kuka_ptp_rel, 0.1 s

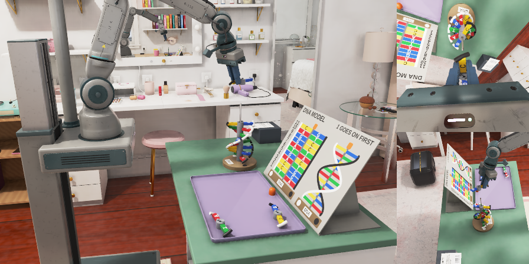R joints -11 13 -13 106 17 46 -38, 570 28 1102, 28 15 -95, -45 89 0, 13. Torso joints 533. Base. Camera 259 -1268 1319, 12 95 -30, 99 -13 -2

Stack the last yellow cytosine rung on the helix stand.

PTP_REL {A1 0.35, A2 0.60, A3 0.34, A4 1.82, A5 0.76, A6 -2.28, A7 -1.00}
GRIP(0.0)
